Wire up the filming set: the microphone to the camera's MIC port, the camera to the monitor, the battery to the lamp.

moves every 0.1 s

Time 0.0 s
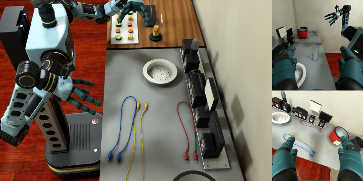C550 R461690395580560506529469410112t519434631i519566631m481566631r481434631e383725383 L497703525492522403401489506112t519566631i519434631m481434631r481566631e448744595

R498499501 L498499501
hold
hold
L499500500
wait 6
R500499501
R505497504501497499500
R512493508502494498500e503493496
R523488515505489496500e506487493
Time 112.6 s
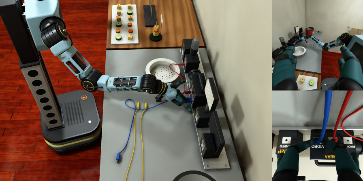C550 R561767453585552501498501600005t514489629i519510630m481592615r481408615e444759477 L469688596511522403402489487112t519566631i519434631m481434631r481566631e414735656

Rt507516498i500487494
Rt509518496i500484492
Rt509521491
Rt506526485
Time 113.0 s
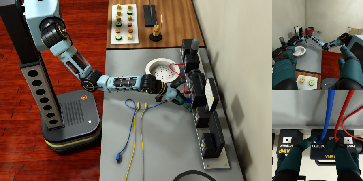C550 R561767453585552501498501600000t525496631i519511631m481592615r481408615e444759476 L469688596511522403401489487112t519566631i519434631m481434631r481566631e414735656

Rt502527483i500482491
Rt499517487
Rt499513490
hold
Rt498512491
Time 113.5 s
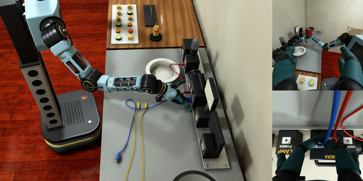C550 R561767453585552501498501600000t528508623i519509630m481592615r481408615e444759477 L469688596511522403402489487112t519566631i519434631m481434631r481566631e414735656

hold
hold
R497498500
R495498500
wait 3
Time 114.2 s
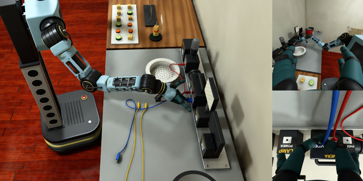C550 R560767453585552501498501600000t528508623i519509630m481592615r481408615e444759476 L469688596511522403402489487112t519566631i519434631m481434631r481566631e414735656

hold
hold
Rt493484505i500510500
Rt492482506i500511501
Rt492481506i500512501
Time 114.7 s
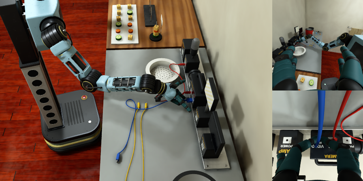C550 R560767454585552502498501600004t522497627i519517630m481592615r481408615e444759476 L469688596511522403402489487112t519566631i519434631m481434631r481566631e414735656

Rt496479504i500509501
Rt495477504
Rt495475504
Rt498483501
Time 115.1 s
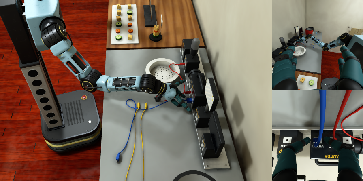C550 R560767453585552501498501600037t516471632i519524631m481592615r481408615e444759476 L469688596511522403402489487112t519566631i519434631m481434631r481566631e414735656

Rt501498500
Rt502506500
Rt502508500
hold
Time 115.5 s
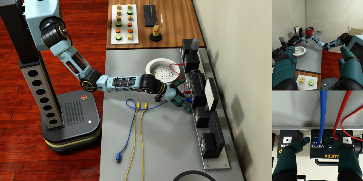C550 R560767453585552501498501600033t518474632i519524631m481592615r481408615e444759476 L469688596511522403402489487112t519566631i519434631m481434631r481566631e414735656

hold
hold
R496496500t500505500i500496500m500476514r500524514
R493492500m500462516r500538516
R487487500i500496500
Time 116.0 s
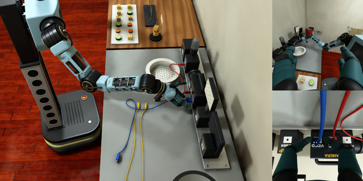C550 R559766453585552501498501600026t518479632i519521631m481574626r481426627e443760476 L469688596511522403402489487112t519566631i519434631m481434631r481566631e414735656

R483482500m500478505r500521505
R477482496500503500500m500485501r500514501
R472483492501508501500m500487500r500512500
R467485486503514502500m500488500r500511500
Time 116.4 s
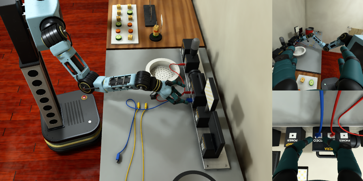C550 R553761452585552499501501600023t518480632i519519631m481549631r481450631e440762475 L469688596511522403401489487112t519566631i519434631m481434631r481566631e414735656

R464487480504520503500m500488500r500511500e487512510
R462490475504523503500m500488500r500511500e489511512
R461491473504525503500m500488500r500511500
R461493471504526503500m500488500r500511500
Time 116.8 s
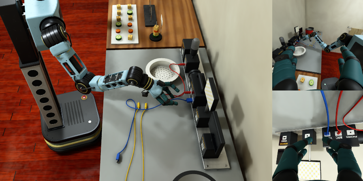C550 R542758445582555483522497597023t518480632i519519631m481535631r481463631e435765478 L469688596511522403401489487112t519566631i519434631m481434631r481566631e414735656

R461493469505527503500m500488500r500512500
R462495469505527503500m500488500r500512500
R462496468505527504500t500503499i500496499m500496499r500504499
R463497468504527504500t500511496i500484495m500487496r500514496e502501507
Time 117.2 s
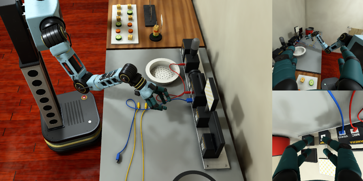C550 R530756435572559464549494587022t518481631i519519631m481523631r481475631e433767480 L469688596511522403401489487112t519566631i519434631m481434631r481566631e414735656

R463497467504527504500t500502499i500497499m500496499r500504499
R463497467504527504500t500496501i500505501m500499501r500503501
R463498467505527504500
R463498466505527503500r500500501
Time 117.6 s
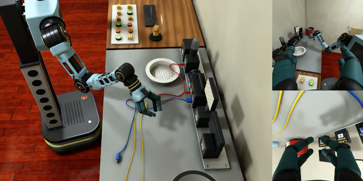C550 R518756424557564448572493569019t518482631i519517630m481519631r481480631e434767481 L469688596511522403402489487112t519566631i519434631m481434631r481566631e414735656

R463498466504527503500
R463499466504528503500
R463500466504527504500
R463501466505527504500
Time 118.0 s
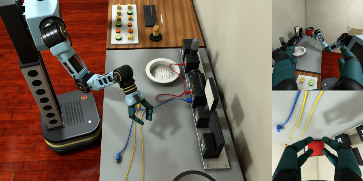C550 R507755413538568437589493546022t518481631i519519631m481520631r481480631e436765480 L469688596511522403402489487112t519566631i519434631m481434631r481566631e414735656

R463501466505527504500
R464502466504527504500
R464503466504527504500
R464505466504527503500
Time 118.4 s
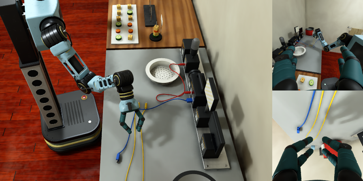C550 R495756402516572433598495518023t518481631i519519631m481520631r481480631e439762476 L469688596511522403402489487112t519566631i519434631m481434631r481566631e414735656

R465506466504527503500
R467509468504525503500
R470511470504523503500
R476512476503518502500
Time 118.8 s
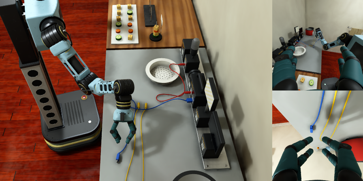C550 R485759391495576435600498490023t518481631i519519631m481520631r481480631e441759471 L469688596511522403402489487112t519566631i519434631m481434631r481566631e414735656

R483512483502512502500
R490509491
R495505496
R497502499500501500500
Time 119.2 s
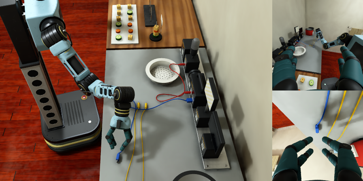C550 R480763387487577437598500480023t518481631i519519631m481520631r481480631e441757469 L469688596511522403402489487112t519566631i519434631m481434631r481566631e414735656

hold
hold
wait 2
R505504497497499501500t500503499i500496499m500496499r500505499
R512510492494499502500t500511496i500485494m500484494r500516494
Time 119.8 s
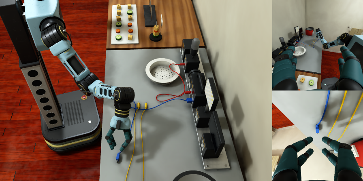C550 R481763387487576437598500480021t518481631i519519631m481519631r481481631e441758469 L469688596511522403402489487112t519566631i519434631m481434631r481566631e414735656

R519518486491498504500t500504499i500494498m500493498r500507498
R523525483488497505500t500510497i500485494m500484494r500516494
R519525485489497504500t500495502i500507503m500507503r500493503
R511522490491497503500
